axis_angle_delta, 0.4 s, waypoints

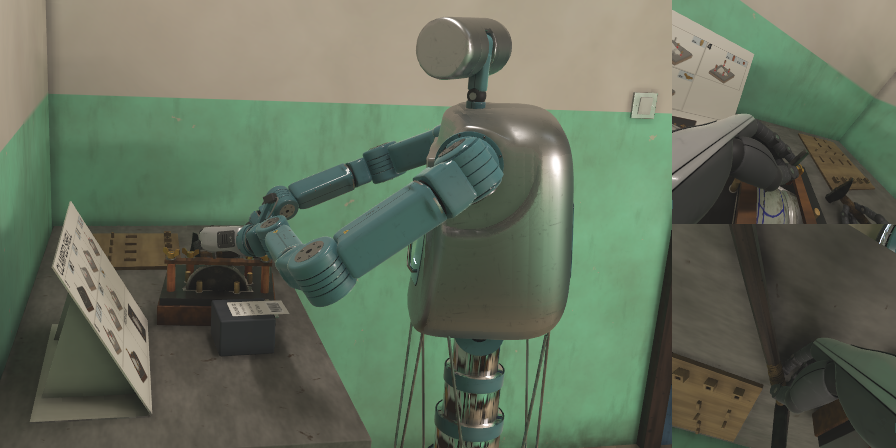R 675 -283 892, 98 11 -17, -18 17 -97, 8, tips 21 46 121, 23 71 128, 0 66 123. L 584 -21 1003, 37 -86 -36, -91 -41 3, 2, tips 16 -39 124, 23 -56 126, 4 -57 126. Base. Camera 41 1708 1535, 15 -95 -26, -98 -17 6

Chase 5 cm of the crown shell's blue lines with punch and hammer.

right position: -0.1 0.0 -0.1; rotation: 0.73 -0.68 0.01 0.8; gripper: 0.0; thumb: 0.2 1.2 -0.6; index: -0.2 -1.2 -0.2; middle: 0.0 -0.2 0.1
left position: 0.0 0.0 -0.1; gripper: 0.0; thumb: 0.2 -2.1 -0.9; index: -0.2 1.4 -0.5; middle: 0.1 0.8 -0.4
base: 0.0 0.0 0.0
